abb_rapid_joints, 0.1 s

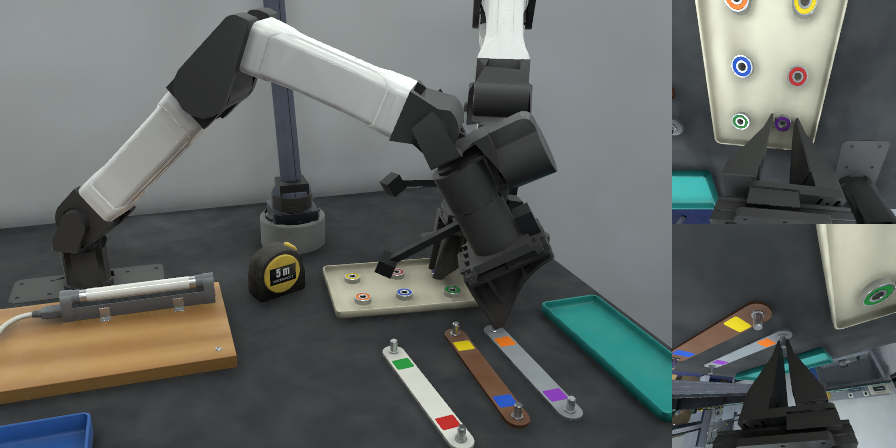R joints 60 47 64 39 85 -7, 327 176 21, 18 47 -86, -93 37 1, 7. L joints 27 -28 151 52 82 105, 178 165 19, 1 -16 -99, -98 21 -4, 28. Camera 944 -189 434, -89 24 -39, 27 96 0
T_ROB_R: MoveAbsJ [59.8,46.7,64.2,39.2,85.4,-6.9], vmax, fine, tool0;
T_ROB_R: g_MoveTo 7.0;
T_ROB_L: MoveAbsJ [27.2,-27.5,151.1,51.8,81.8,105.3], vmax, fine, tool0;
T_ROB_L: g_MoveTo 28.0;

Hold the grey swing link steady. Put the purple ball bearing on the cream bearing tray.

T_ROB_R: MoveAbsJ [59.8,46.7,64.2,39.2,85.6,-6.8], vmax, fine, tool0;
T_ROB_R: g_MoveTo 28.0;
T_ROB_L: MoveAbsJ [27.9,-29.3,147.4,57.6,82.3,105.9], vmax, fine, tool0;
T_ROB_L: g_MoveTo 50.9;
